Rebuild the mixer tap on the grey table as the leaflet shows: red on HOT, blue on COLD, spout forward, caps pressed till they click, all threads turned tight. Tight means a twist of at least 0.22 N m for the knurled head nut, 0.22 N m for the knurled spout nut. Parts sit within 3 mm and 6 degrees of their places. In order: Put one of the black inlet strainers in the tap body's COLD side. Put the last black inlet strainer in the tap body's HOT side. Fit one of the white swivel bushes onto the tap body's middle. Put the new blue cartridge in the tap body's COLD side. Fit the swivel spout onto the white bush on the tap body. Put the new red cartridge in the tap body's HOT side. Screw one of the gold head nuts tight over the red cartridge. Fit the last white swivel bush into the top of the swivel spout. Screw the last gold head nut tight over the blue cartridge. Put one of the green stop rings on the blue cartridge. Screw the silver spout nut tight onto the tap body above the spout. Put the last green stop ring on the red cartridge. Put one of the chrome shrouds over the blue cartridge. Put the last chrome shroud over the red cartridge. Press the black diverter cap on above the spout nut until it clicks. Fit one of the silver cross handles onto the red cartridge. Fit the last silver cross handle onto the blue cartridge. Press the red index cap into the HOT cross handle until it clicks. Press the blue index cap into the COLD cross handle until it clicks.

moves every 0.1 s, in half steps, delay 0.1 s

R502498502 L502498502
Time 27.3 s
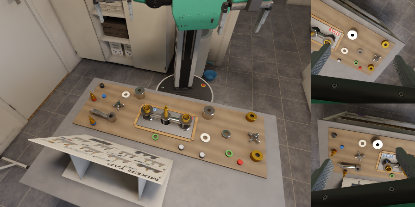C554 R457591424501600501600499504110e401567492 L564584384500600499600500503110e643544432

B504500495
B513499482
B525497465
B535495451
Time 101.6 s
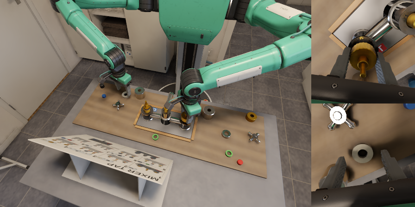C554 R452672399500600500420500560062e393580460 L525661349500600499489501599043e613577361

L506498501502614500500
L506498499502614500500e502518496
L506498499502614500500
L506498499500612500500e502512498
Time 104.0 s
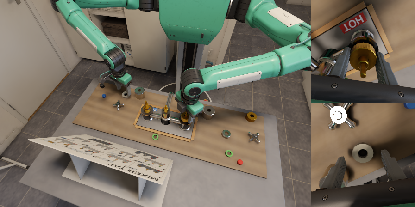C554 R452672399500600500420500560062e393579460 L525661349500600499554499416043e616586360

hold
hold
L502498502
L502498502500484500500
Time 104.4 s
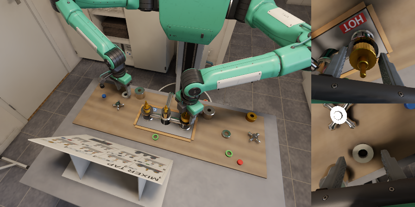C554 R452672399500600500420500560062e393579460 L525661349500600500554499416056e616586360

L502498500500442500500
L504498498500404500500
L504498500500390500500e498490502
L502498502500386500500
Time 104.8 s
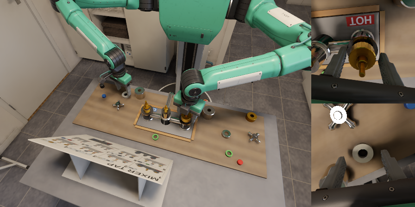C554 R452672399500600500420500560062e393580460 L525661348500600500593500464056e616584360

L502498502500386500500
L502498502498388500500
L502498502498388500500
L502498502500388500500e494492499
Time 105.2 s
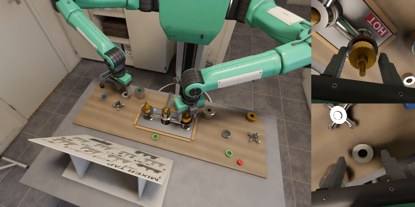C554 R452672399500600500420500560062e393580460 L525661349500600499588500548056e615583360

L502498500500386500500
L502500500500386500500e494488501
L502500502500388500500
L502496502500388500500
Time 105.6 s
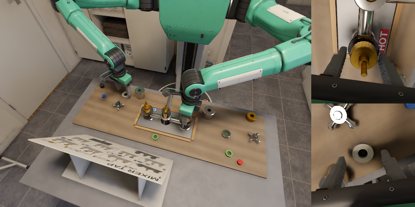C554 R452672399500600500420500560062e393580460 L525661348500600500520500598056e614580361

L502496502500386500500
L502500502498386500500e492488501
L502500502498388500500
L502498502500388500500e492484503
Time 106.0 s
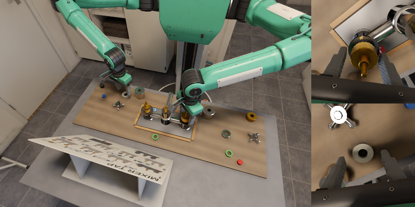C554 R452672399500600500420500560062e393579460 L525661349500600500437500578056e614577361

L502498500500388500500
L502496500500386500500
L502498502500388500500
L502498502500388500500e488482503
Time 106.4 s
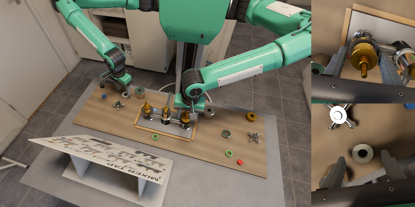C554 R452672399500600500420500560062e393580460 L525661348500600500400500502056e613574362

L502498502500386500500
L502498502500402498460
L502498502500446500460
L502498500500484500460
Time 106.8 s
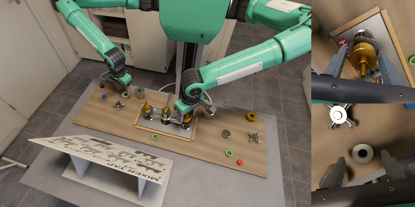C554 R452672399500600500420500560062e393579460 L525661349500600500420500439043e611570362

L502498500500498500490
L502498500500514500490
L502498500500558500490
L504498500500598500500
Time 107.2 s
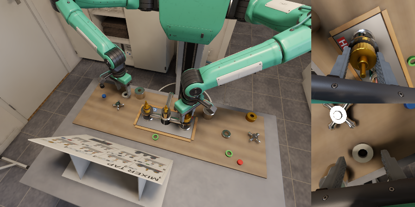C554 R452672399500600500420500560062e393579460 L525661349500600500406500465043e611571362

L504498500500610500500e504516496
L504498502500612500500
L504498502500614502500
L504498500500614502500
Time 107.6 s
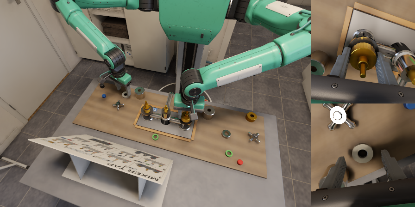C554 R452672399500600500420500560062e393579460 L525661349500600500408500539043e613575361

L504498500500612502500e502516496
L504498500500612502500
L506498501502612500500
L506498501502614500500
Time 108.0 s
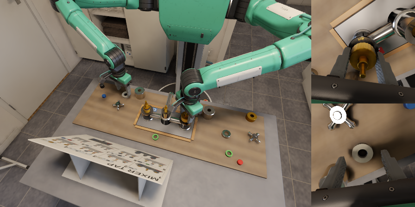C554 R452672399500600500420500560062e393579460 L524661349500600499470501596043e614578361

L506498501502614500500e502514498
L506498501502612500500
L506498501502612500500
L506498499502614500500e502512498
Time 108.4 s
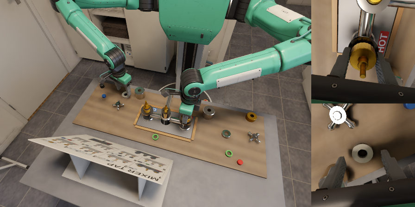C554 R452672399500600500420500560062e393580460 L524661349500600499554501584043e615582360

L506498499502612500500
L506498499500612500500
L506498499500612500500
L506498499500612500500e498510498
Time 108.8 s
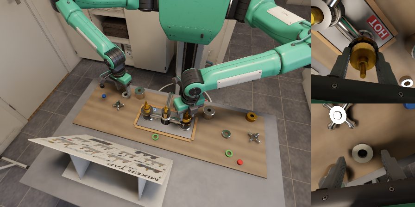C554 R452672399500600500420500560062e393580460 L525661349500600500599500512043e616584360

L504498498500612500500
L504500498500614500500
L504498498500614500500e498504500
L504498498500598500500
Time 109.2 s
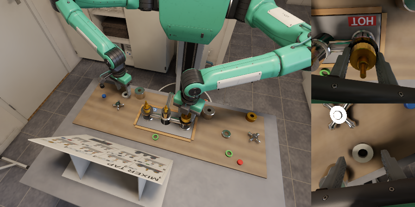C554 R452672399500600500420500560062e393579460 L525661349500600500573500432043e616586360

L504498498500554500500
L504498498500516502500
hold
hold
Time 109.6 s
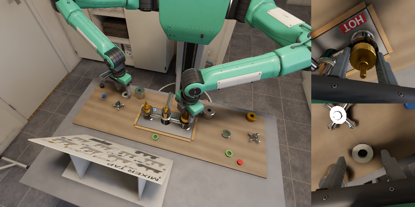C554 R452672399500600500420500560062e393580460 L525661349500600500554500416043e616586360

L502498500500500500500
hold
hold
hold
L502498502500500500500
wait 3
L502498502500500500513
hold
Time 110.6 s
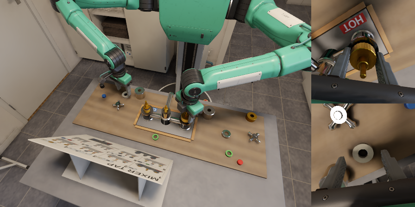C554 R452672399500600500420500560062e393580460 L525661349500600500554500416045e616586360

hold
hold
L502498500500496500500
L502498500500458500500
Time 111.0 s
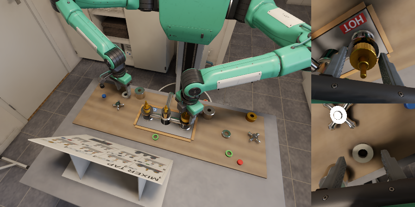C554 R452672399500600500420500560062e393580460 L525661349500600500555500416056e616586360

L504500500500414500500
L504500500500392500500
L502498500500388500500e494488501
L502498500498388500500
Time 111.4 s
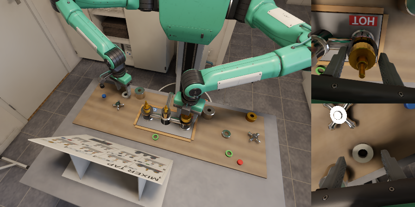C554 R452672399500600500420500560062e393580460 L525661348500600500599500487056e616584360

L502498502498388500500
L502498502500388500500
L502498502500386500500
L502498502500386500500e494488501
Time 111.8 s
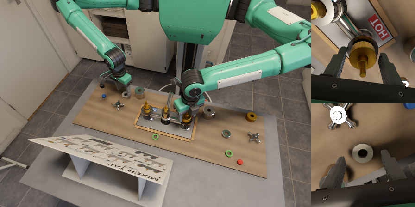C554 R452672399500600500420500560062e393580460 L525661348500600500580500559056e615583360

L502498502500388500500
L502498502500388500500
L502498502500386500500
L502498500500386500500e494486501
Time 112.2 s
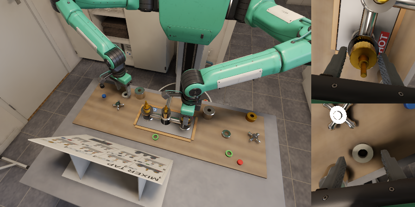C554 R452672399500600500420500560062e393580460 L525661349500600500506500600056e614581361

L502498500498388500500
L502498502498388500500
L502498502500386500500
L502498502500386500500e492484503
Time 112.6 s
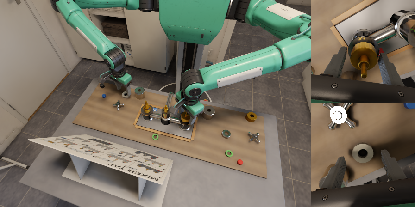C554 R452672399500600500420500560062e393580460 L525661348500600500428500569056e614577361

L502498502500388500500
L502498502500388500500
L502498500500386500500
L502498502500388500500
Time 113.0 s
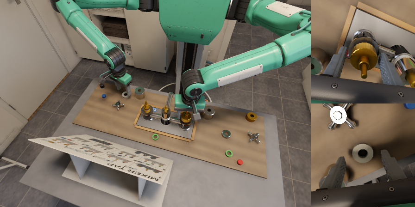C554 R452672399500600500420500560062e393580460 L525661348499600500401499489056e612574362

L502498502500390498460e485478504
L502498502500426498460
L502498502500472500460
L502498502500496500490
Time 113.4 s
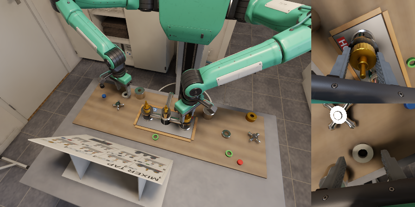C554 R452672399500600500420500560062e393580460 L525661348500600500421500438043e611570363

L502498502500504500490
L502498502500540500490
L502498502500586500500
L502498502500608502500
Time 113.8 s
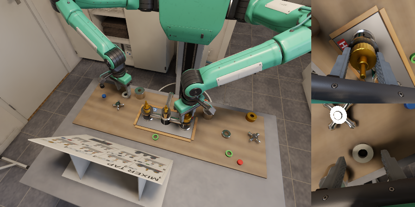C554 R452672399500600500420500560062e393580460 L525661348500600500406500467043e611572362

L504498502500612502500
L504498502500612502500e504516496
L504498502500612502500
L504498502500612502500
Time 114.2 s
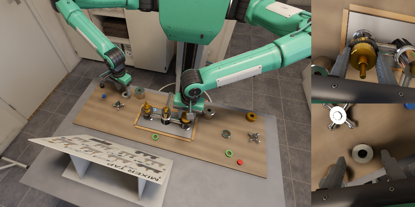C554 R452672399500600500420500560062e393580460 L525661348500600499414500550043e613576361

L504498502502614502500
R506504503500510500500 L506498501502614500500e502518496
R507514505500522500500 L506498501502614500500
R506522505500524502500e497522494 L506498501502612500500
